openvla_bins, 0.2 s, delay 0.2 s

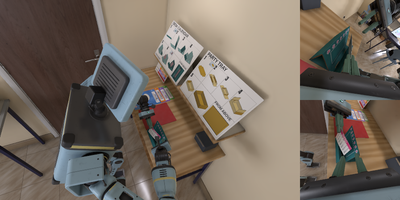R 70 276 1058, 3 -15 99, 86 -49 -10, 30. L 7 196 1174, 31 94 -13, -78 18 -61, 0. Base. Camera 1106, 0 -66 -75

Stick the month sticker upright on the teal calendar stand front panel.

128 128 128 128 128 128 69 128 128 128 128 128 128 1 128 128 128
